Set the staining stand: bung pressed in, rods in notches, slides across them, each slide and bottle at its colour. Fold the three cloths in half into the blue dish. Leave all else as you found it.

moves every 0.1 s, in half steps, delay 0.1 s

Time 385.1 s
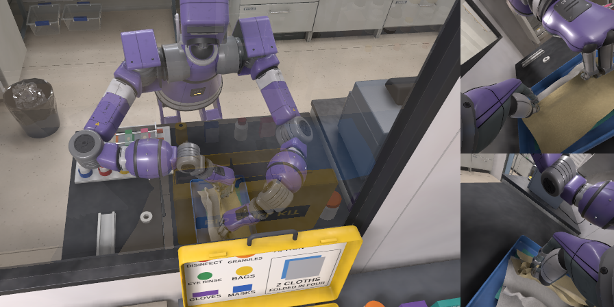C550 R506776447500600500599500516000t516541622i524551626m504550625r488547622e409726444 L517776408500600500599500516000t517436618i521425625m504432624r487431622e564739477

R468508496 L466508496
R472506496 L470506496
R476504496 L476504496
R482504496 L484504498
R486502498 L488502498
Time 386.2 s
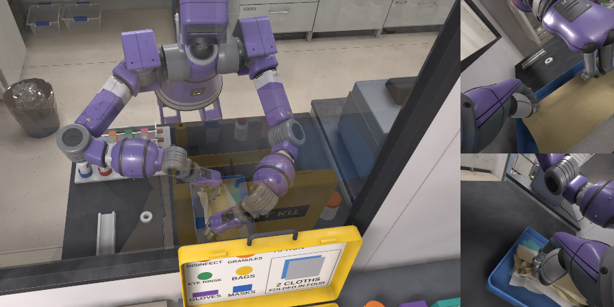C550 R497777445500600500599500516000t516541622i524551626m504550625r488547622e400725448 L507778407500600500599500516000t517436618i521425625m504432624r487431622e558739475

Rt499486501i498515500m500518500r499522500 Lt499530506i500504499m500496501r500496500
Rt499479503i497519501m501522501r500524500 Lt498539506i500499500m500494502r500496500
Rt500479503i498520500m500517501r500516500 Lt499533503i500495501
Rt500490501i498511499m500508500r501507500 Lt499517501
Ri499504499
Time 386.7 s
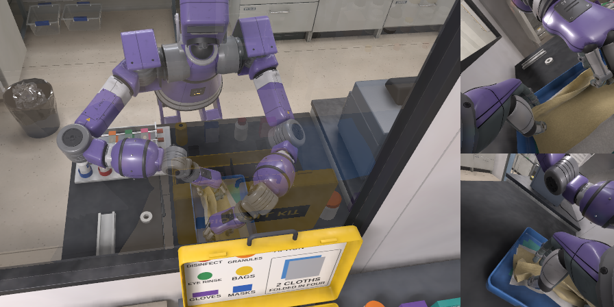C550 R497777445500600500599500516036t515521625i521572626m504573626r487572622e400725448 L507778407500600500599500516035t515477625i521427625m504427626r487426622e558739475

Lt500501500
hold
hold
hold
hold
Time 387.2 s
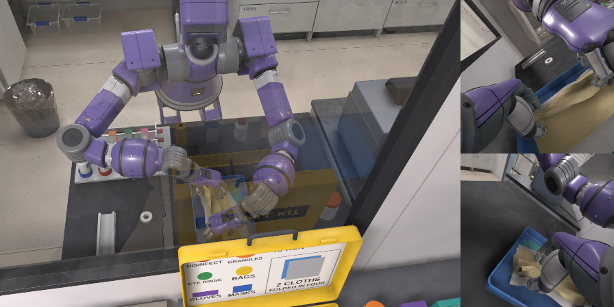C550 R497777445500600500599500516039t515520624i521573625m504574625r488573622e400725448 L507778407500600500599500516038t515480625i521427625m504427626r487426622e558739475

hold
hold
hold
hold
hold
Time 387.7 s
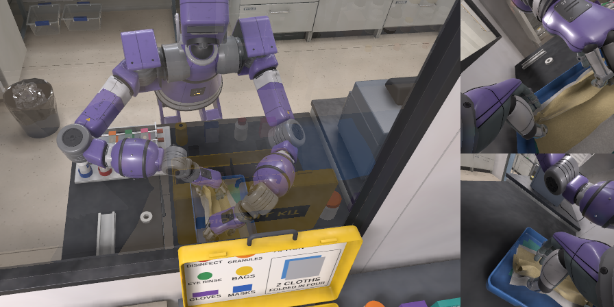C550 R497777445500600500599500516039t515520624i521573625m504574625r488573622e400725448 L507778407500600500599500516038t515480625i521427625m504427626r487426622e558739475

hold
hold
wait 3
R500494500 L500494500
R500488500 L500488500
R500480500 L500478500
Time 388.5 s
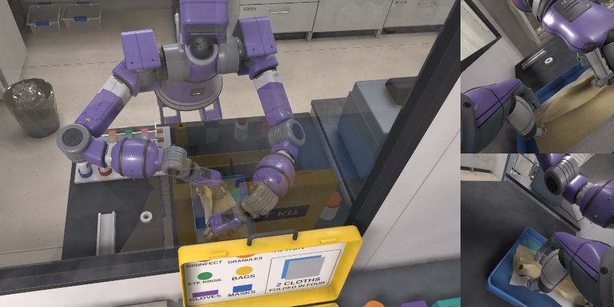C550 R497777445500600500599500516039t515520624i521573625m504574625r488573622e400725448 L507778407500600500599500516038t515480625i521427625m504427626r487426622e559739475

R500476500 L500472500e508482494
R500478500 L500474500
R500482500 L500482500502500500500
hold
hold
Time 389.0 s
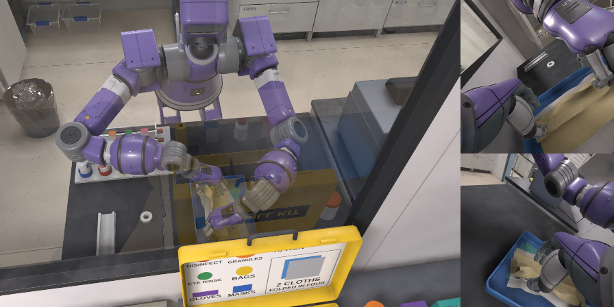C550 R497772445500600500599500516039t515520624i521573625m504574625r488573622e400723448 L507772407500600500599500516038t515480625i521427625m504427626r487426622e560736474

hold
R506500500t500502500m500499500r500498500 L504500502t500498500i500501500m500502500r500502500
R510500500t500508500i500494500m500493500r500492500 L508500504t500493500i500506500m500507500r500507500
R516500500t500513500i500489500m500488500r500487500 L514502506t500488500i500512500m500513500r500513500
R522502500t500512500i500489500m500488500r500488499 L518502508t500488500i500512500m500513500r500513500
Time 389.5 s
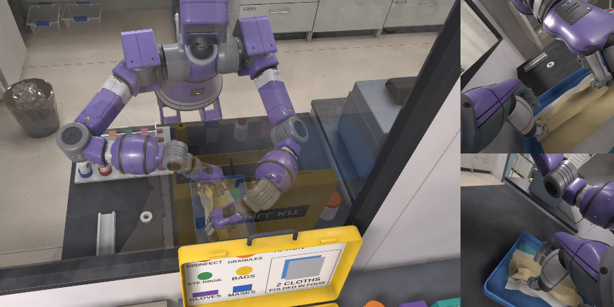C550 R498772445500600500599500516030t515525624i521570625m504569625r488568622e401723447 L508772407500600501599500516029t515475625i521430625m504432626r487431622e560736474

R528502502t500507500i500492500m500496500r500496499 L522502510t500493500m500506500r500506499
R532500502t501507498i500496499m500498499r500497500 L524500510t500496500i500505500m500504500r500504499
R534500502t500501500i500499500m500497500 L528500512t500498499i500502499m500502499
R534502502t500502499i500499500m500499500 L526502512t501490497i500506498m500504498
R532506502t501511496i500493498m500497499 L524506510t500498499i500501499m500501499
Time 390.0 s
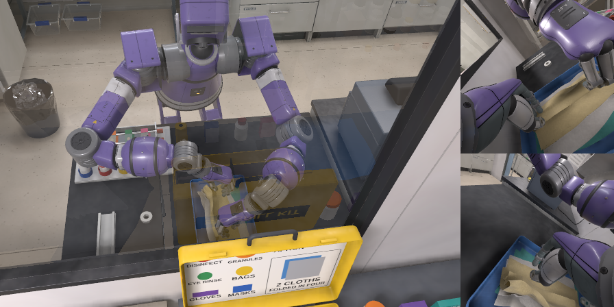C550 R506772445500600500599500516009t515536624i521560625m504560625r488559622e408725444 L515772410500600500599500516007t516465624i521442625m504443625r487442621e565737477

R528510502t500500501i500497500m500498500e524502490 L520508508t500495499i500503500m500502500
R518516502t500505499i500498499m500497499 L516514506t500492497i499505499m500502499
R510524500t499494502i500502501m500499500 L510522504t501489496i499506498m500503499
R504530500t500503499i500499500m500499500 L504528502t499506502i500497501m500498501
R502532500t501510496i500494498m500497499 L502528500
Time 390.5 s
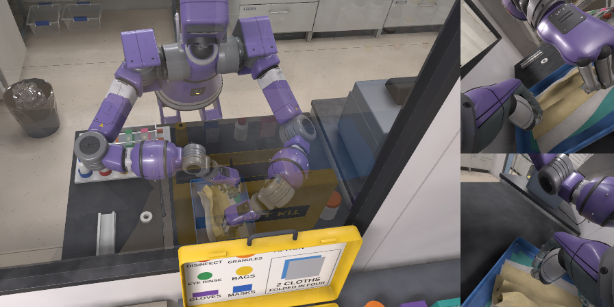C550 R511776446500600500599500516003t515539623i521557625m504557624r488558622e414726442 L519776412500600501599500516000t515456621i520446624m504446624r487442621e568739479

R500530500t500499500i500501500m500501500 L500524500m500497501
R500526500t499493502i500503501m500501501 L500520500
R500520500 L500518500
R500512500 L500512500
R500506500 L500506500
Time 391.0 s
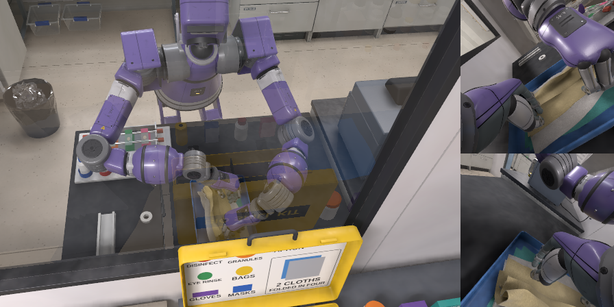C550 R511783446500600500599500516006t515537624i521558625m504557625r488558622e414730443 L519781412500600501599500516006t515464624i521443625m504443625r487442621e567741480

hold
hold
hold
R498500500 L496500500
R494500498 L492498500
R488500498 L488498498
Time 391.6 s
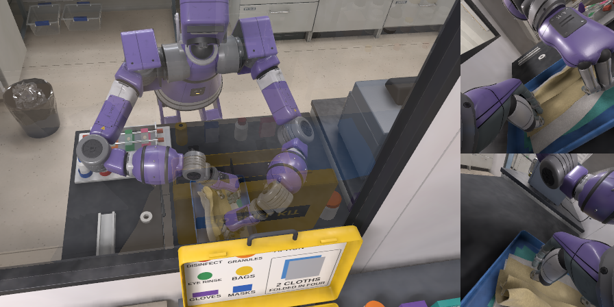C550 R511783446500600500599500516006t515536624i521558625m504557625r488558622e414730444 L518782412500600501599500516006t515464624i521443625m504443625r487442621e567742480

R484498498 L486496498
R482498498 L484496498
R484496498 L482496498
R484496498 L482496498
R484496498 L482494498
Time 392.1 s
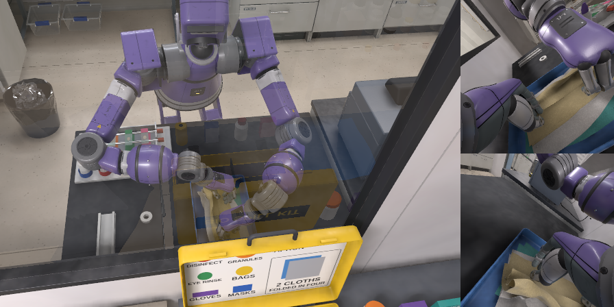C550 R507783445500600500599500516006t515536624i521558625m504557625r488558622e410730445 L514781411500600501599500516006t515464624i521443625m504443625r487442621e565742479

R484494498 L484494496
R484492498 L484492496
R486492498 L484492498
R486494498 L484492498
R488494498 L488494498
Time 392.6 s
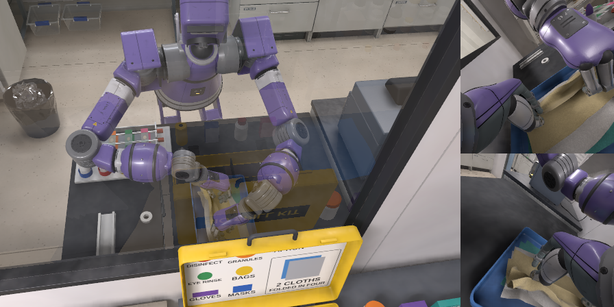C550 R503781445500600500599500516006t515536624i521558625m504557625r488558622e406728446 L510779410500600501599500516006t515464624i521443625m504443625r487442621e563741478

R490496498 L492496498
L496498500
hold
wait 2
R498498500 L498498498
R494496498 L494498498
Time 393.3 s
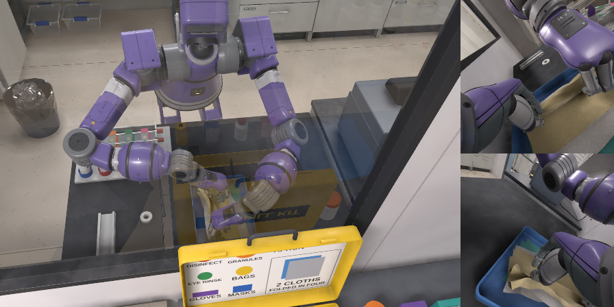C550 R501780444500600500599500516006t515536624i521558625m504557625r488558622e405728447 L508778410500600501599500516006t515464624i521443625m504443625r487442621e561741477

R490496498 L488498498
R486496498 L484498498
R486496498 L482496496
R486498498 L482498496
R486498498 L484500498
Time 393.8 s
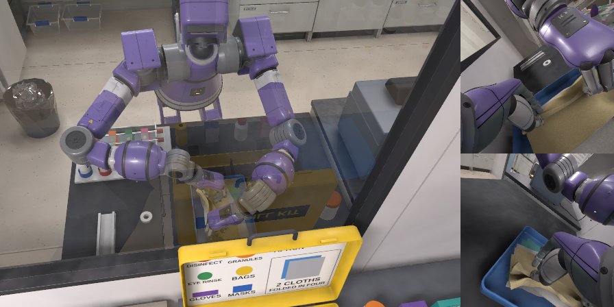C550 R499779444500600500599500516006t515536624i521558625m504557625r488558622e402727448 L505777409500600501599500516006t515464624i521443625m504443625r487442621e559740476

R486498498 L482500498
R486498498 L482498498
R484500498 L482500498
R484500498 L484500498
R486500498 L484500498
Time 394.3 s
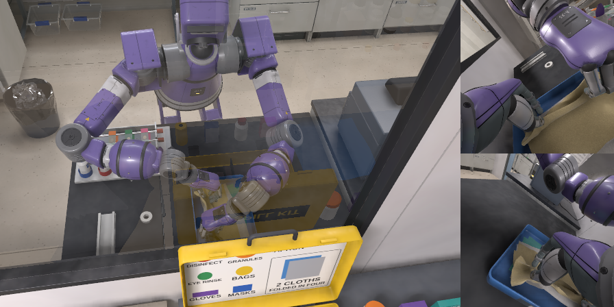C550 R495779443500600500599500516006t515536624i521558625m504557625r488558622e399726449 L501777409500600501599500516006t515464624i521443625m504443625r487442621e557740474

R488500498 L486500498
R492500498 L490500498
Re496494500
hold
L500500500
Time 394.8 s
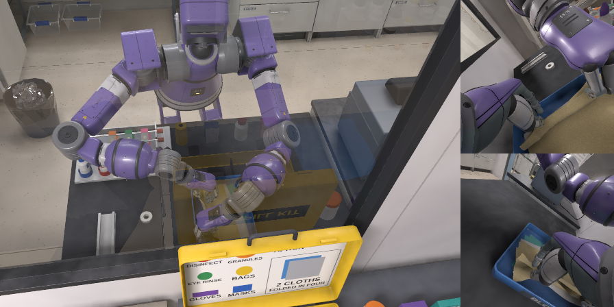C550 R492779443500600500599500516006t515536624i521558625m504557625r488558622e397725451 L498777408500600501599500516006t515464624i521443625m504443625r487442621e554740474

hold
hold
R500494500 L500496500
R500490500 L502490502
R502484500 L504484502
R506480500 L508482504
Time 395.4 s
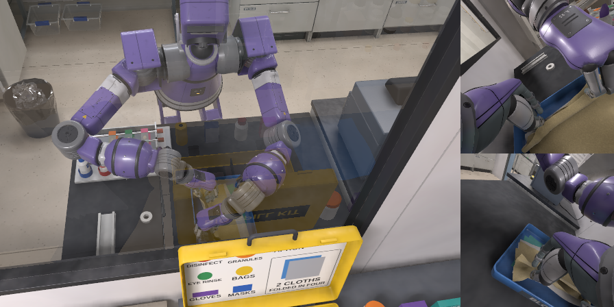C550 R492777443500600500599500516006t515536624i521558625m504557625r488558622e397724450 L498776409500600501599500516006t515464624i521443625m504443625r487442621e555739473

R516482504 L516486506
R526488506 L526492508e526494506
R534494506 L532496508
R536498506 L534498508
R532504506 L532504508
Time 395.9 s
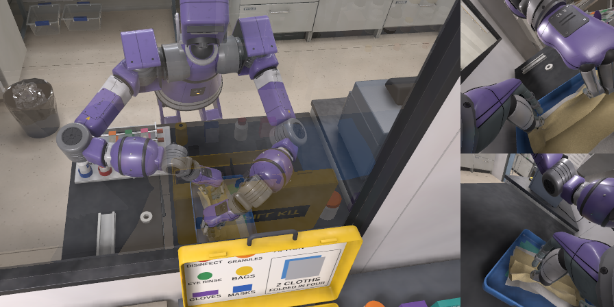C550 R498774444500600500599500516006t515536624i521558625m504557625r488558622e401724448 L504773410500600500599500516006t515464624i521443625m504443625r487442621e560738475

R526510506 L528510506
R520520504 L522518504
R514528504 L514524504
R508530502e506510500 L508528502
R504526500e502506500 L504526500
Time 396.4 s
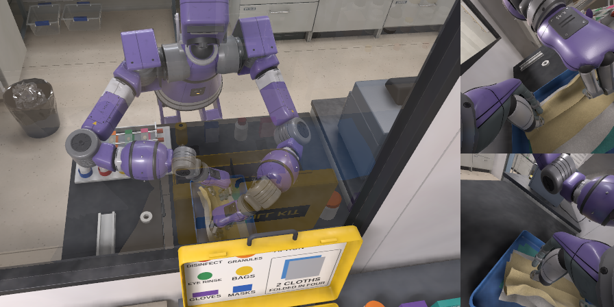C550 R504779445500600500599500516006t515536624i521558625m504557625r488558622e407727445 L510777412500600501599500516006t515464624i521443625m504443625r487442621e564740478

R502520500 L502518500
R502516500 L502514502
hold
R500502500
hold
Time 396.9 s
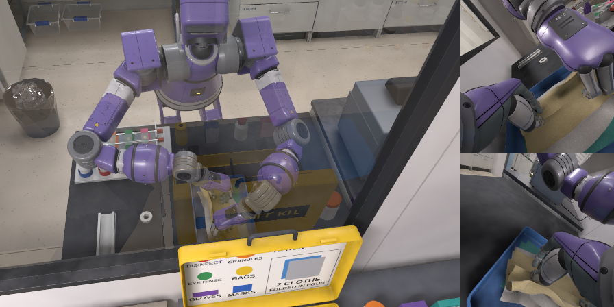C550 R504783445500600500599500516006t515536624i521558625m504557625r488558622e408729445 L510781412500600501599500516006t515464624i521443625m504443625r487442621e563742479

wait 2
R500498500t500494500i500506500m500506500r500506500 L500498498t500506500i500494500m500494500r500494500
R498494500t500490500i500510500m500511500r500509500 L500496498t500511500i500489500m500489500r500490500
R498492500m500509500r500509500 L498492498r500491500
R498490502 L498490500
R498490502 L498490498
R498490502 L500490498
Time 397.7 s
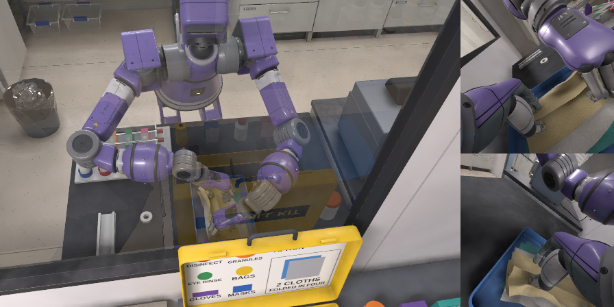C550 R504781445500600500599500516025t515527624i521567625m504567625r488568622e407728446 L510780411500600501599500516026t515474624i521433625m504432625r487432621e563741478

R498490502 L500488498
R496490502 L500488498
R496492502 L498492498
R498494500 L498494498
hold
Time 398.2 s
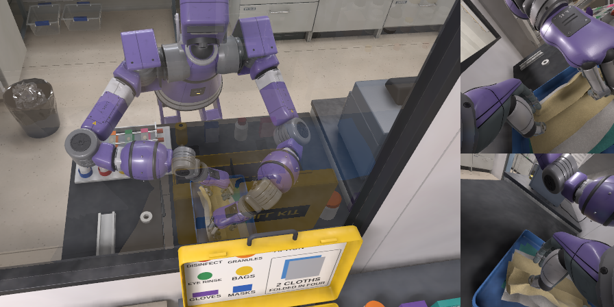C550 R503779446500600500599500516026t515526624i521568625m504568625r488569622e406727446 L510777411500600501599500516027t515475624i521432625m504432625r487432621e563740477

hold
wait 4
L500502500
L500504500498500502500
L500506500498500504500
L502506500
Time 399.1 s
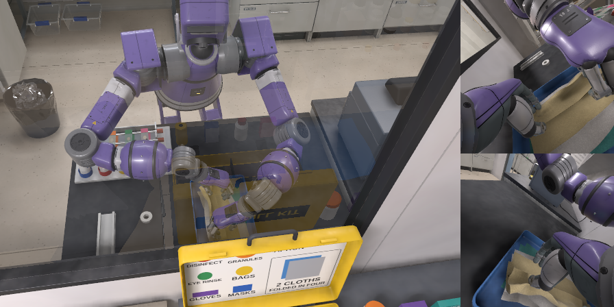C550 R503778446500600500599500516026t515526624i521568625m504568625r488569622e406727446 L510777411499600500599501516027t515475624i521432625m504432625r487432621e563741478

L502506500500500504500
L502506502500500504500
L500508502500500504500
L500508500498500504500
L500508500498500504500
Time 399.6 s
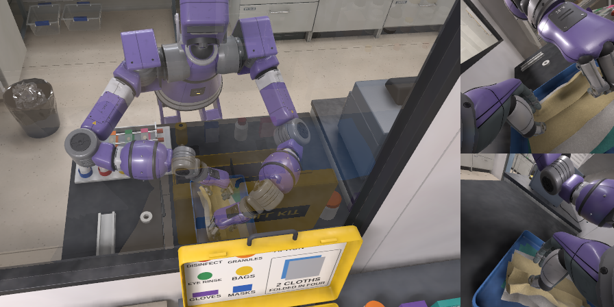C550 R503778446500600500599500516026t515526624i521568625m504568625r488569622e406727446 L510779411496600500599504516027t515475624i521432625m504432625r487432621e564742479

L502506500498500504500
L502506500500500504500
L502508500500500504500
L500508500500500504500
L500508500500500504500
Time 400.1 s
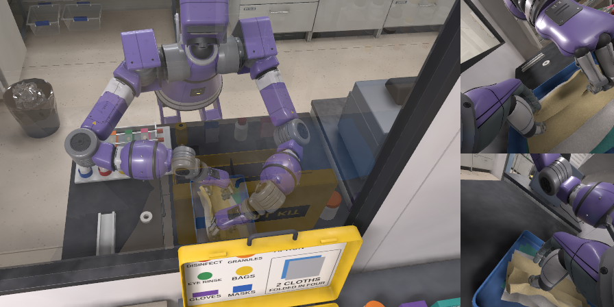C550 R503778446500600500599500516026t515526624i521568625m504568625r488569622e406727446 L510780411492600499598508516028t515475624i521432625m504432625r487432621e564744480

L500506500498500504500
L500506502498500506500
L502506500
L502506500500502504500
L500506500
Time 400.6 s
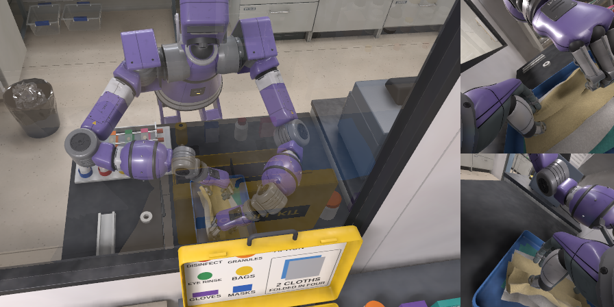C550 R503778446500600500599500516026t515526624i521568625m504568625r488569622e406727446 L510782411488599498598512516028t515475624i521432625m504432625r487432621e564745481

L498504502500500502500
hold
L500500500
hold
hold
hold
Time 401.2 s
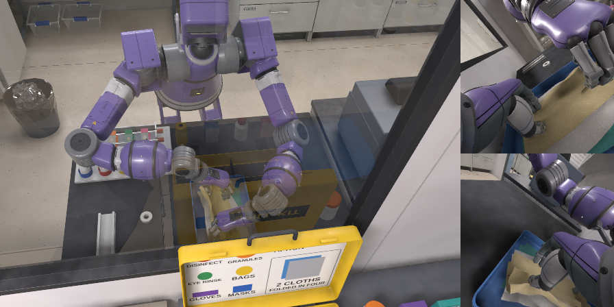C550 R503778446500600500599500516026t515526624i521568625m504568625r488569622e406727446 L510783411487599498598514516028t515475624i521432625m504432625r487432621e564746481

L500500500500500502500
hold
L502500500500500504500
L502500500498500504500
L502500500498500504500
L500500500500500504500
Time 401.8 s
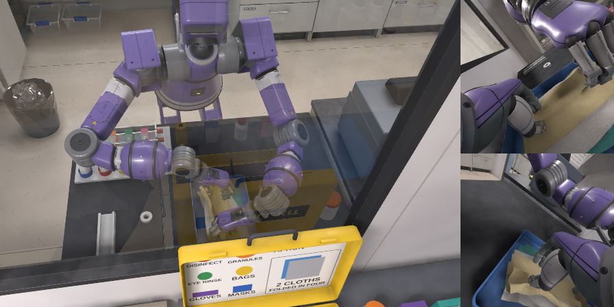C550 R503778446500600500599500516026t515526624i521568625m504568625r488569622e406727446 L510783411484599497597516515028t515475624i521432625m504432625r487432621e564747482

L500500500500500504500
L500500500500500504500
L502500500500500504500
L502500500500500504500
L502500500500500504500
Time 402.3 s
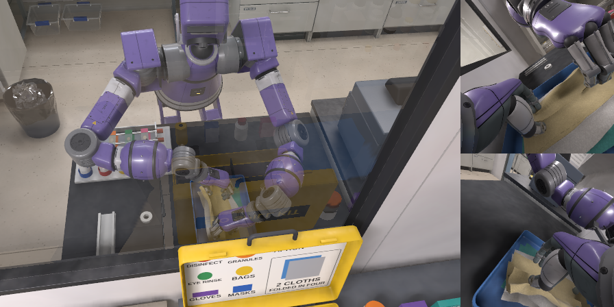C550 R503778446500600500599500516026t515526624i521568625m504568625r488569622e406727446 L510783411480598497597520515028t515475624i521432625m504432625r487432621e564747482

L500500500498500506500
L500500500
L500500500500500504500
L502500500500500504500
L502500500500500506500
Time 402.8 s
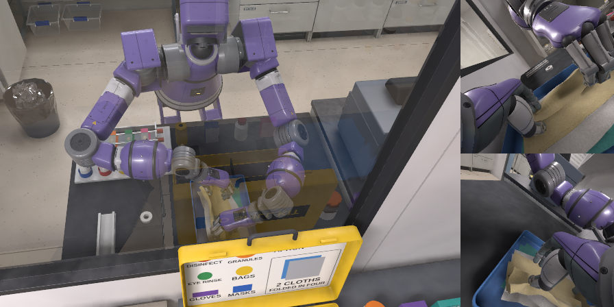C550 R503778446500600500599500516026t515526624i521568625m504568625r488569622e406727446 L510783411476597496596524515028t515475624i521432625m504432625r487432621e564748483

hold
L500500500500500504500
hold
L500500500498500502500
hold
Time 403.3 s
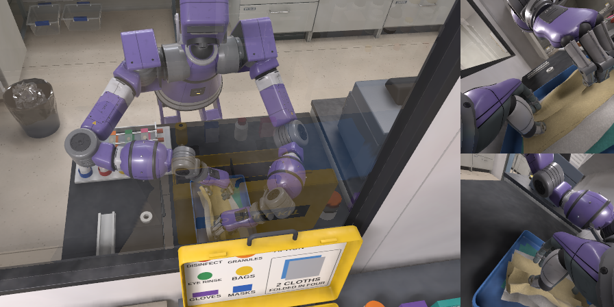C550 R503778446500600500599500516026t515526624i521568625m504568625r488569622e406727446 L510783411473596496595527515028t515475624i521432625m504432625r487432621e564749484

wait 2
L498500500t500496500i500504500m500504500r500504500
L496502500502500500500t500495500m500505500
L494502500i500504500m500505500r500504500
L492500500m500501500r500504500
L494500498t501494498i500503499m500502499r500505500
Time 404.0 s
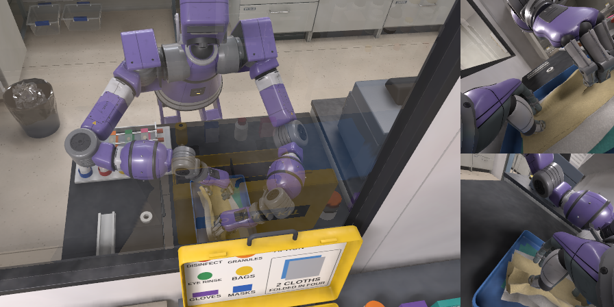C550 R503778446500600500599500516026t515526624i521568625m504568625r488569622e406727446 L510783411473596496595527515019t515470624i521436625m504437625r487436621e564749484

L496500498t500499500i500501500m500502500r500501500
L498502500t500497500i500502500m500501500r500503500
Lt501489497i500506498m500503499
L500500500t502479493i500512496m500506498r500503500
Lt502485494i500509497r500503500
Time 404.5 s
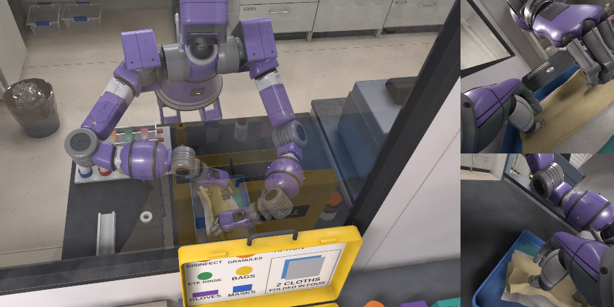C550 R503778446500600500599500516026t515526624i521568625m504568625r488569622e406727446 L508783411473596496595527515009t515464623i521440624m504439625r487441621e563749483

Lt500496499i500503500
Lt500502501i500501500m500500501r500502500
Lt500504502i500500501r500502500
Lt500505502r500502500
Lt500505502i500499501r500502500
hold
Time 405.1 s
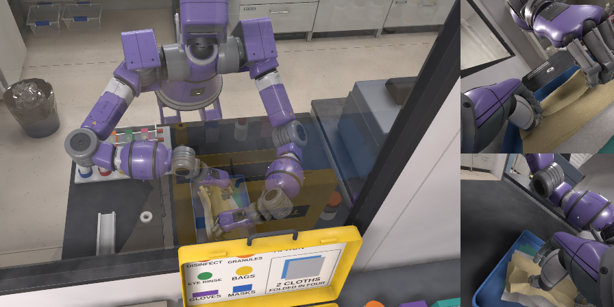C550 R503778446500600500599500516026t515526624i521568625m504568625r488569622e406727446 L508783411473596496595527515000t516458622i521444624m504443624r487445621e563749483

Lt500503501r500501500
Lm500500501
Lt500504501i500497501m500498501r500498501
L500498500t500508501i500493501m500493501r500491501
R500502500500500502500 Lt500511501i500490500m500490500r500486500
R500504502500500504500 L500496500t500509501i500491500m500491500
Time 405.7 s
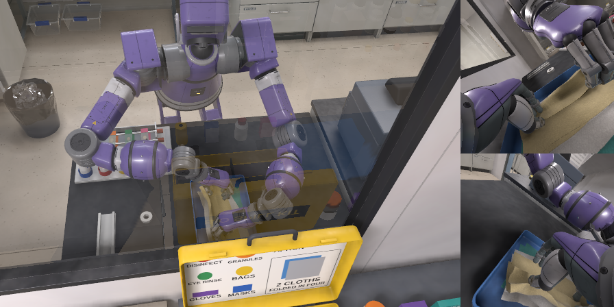C550 R503778446500600500599500516026t515526624i521568625m504568625r488569622e406727446 L508783411473596496595527515014t515467624i521439626m504439625r487441622e563749483

R500504502498500504500 L500496500i500495500r500493500
R500502500498500504500 L502494500
R500502500500500504500
R502502500500500506500 L500494500
R502504500
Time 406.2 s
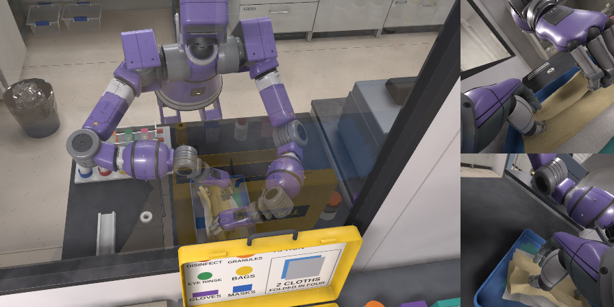C550 R503779446496600499599504516026t515526624i521568625m504568625r488569622e408727445 L509782411473596496595527515028t515474625i521432625m504432625r487431622e564749483

R500504500498500504500 L500494500
R500504502500500504500
R502502502500500504500 L500494500
R500502500500500506500
R500502500 L502494500
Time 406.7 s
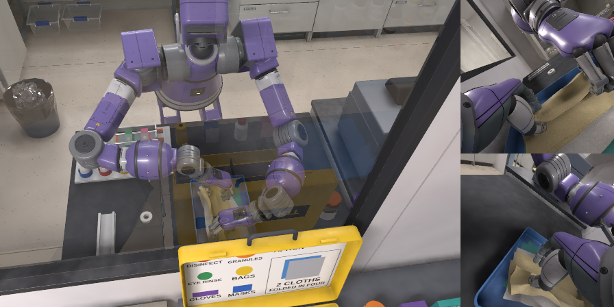C550 R503780446492600499598508516026t515526624i521568625m504568625r488569622e410727444 L509780411473596496595527515028t515474625i521432625m504432625r487431622e564748483

R500504500498500504500
R500504502498500504500 L500496500
R502504502500500506500 L500496500
L500494500
R500502500500498504500 L500494502500500498500
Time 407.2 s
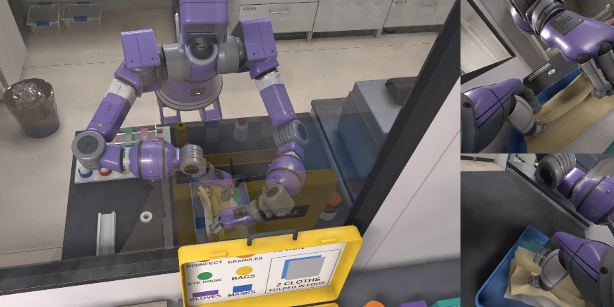C550 R503781446487599498598513515026t515526624i521568625m504568625r488569622e412726443 L509779411473596496595527515028t515474625i521432625m504432625r487431622e564748483

R500502500498498504500
R500504500498500506500 L500496502
R500504500 L500496500
R502502500500500504500 L500494500
R500502500500500504500 L500496500500500498500
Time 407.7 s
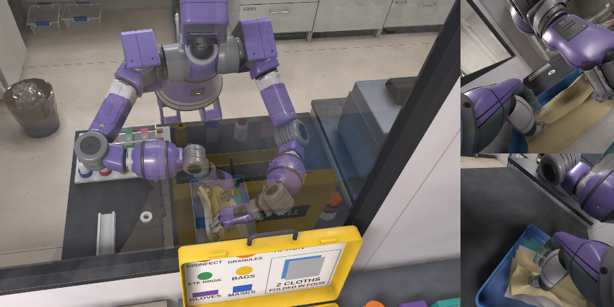C550 R503782446484599497597516516026t515526624i521568625m504568625r488569622e414726442 L509778411474596496595527515028t515474625i521432625m504432625r487431622e565748483

R500504500500500504500 L500496502
R500504502498500504500 L500496502
R502504502498500506500 L500496500
L500496500500500498500
R500504500500500504500 L500496500
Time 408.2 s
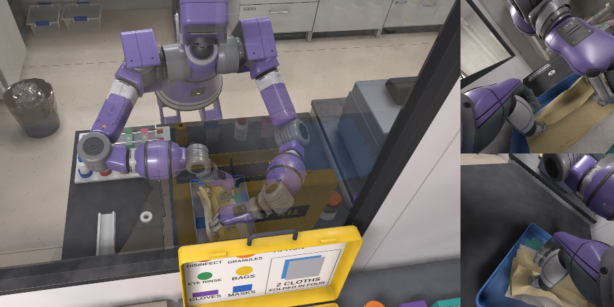C550 R503782447480598496597521516026t515526624i521568625m504568625r488569622e416726441 L509777411475597496595526515028t515474625i521432625m504432625r487431622e565747483

R500504500500500504500 L500496502
R500502500500500504500 L500496502
R500502502500500504500 L500496500
L500498500
hold
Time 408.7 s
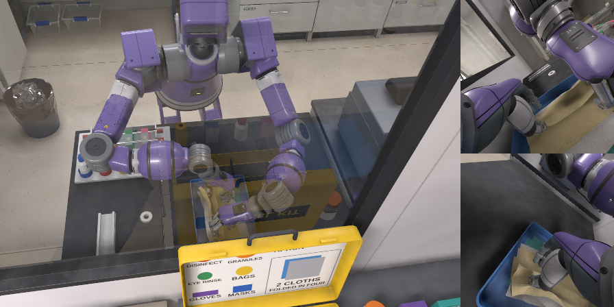C550 R503783447476597496596524516026t515526624i521568625m504568625r488569622e418726441 L509776412476597496596525515028t515474625i521432625m504432625r487431622e565747483

hold
R498500498t500501500m500498500r500498500
R494500498t500504500i500496500m500495500r500494500
R490502498m500495500
R490502500t500504500i500496500m500495500r500494500
R492502498t500503500i500496500m500495500r500494500
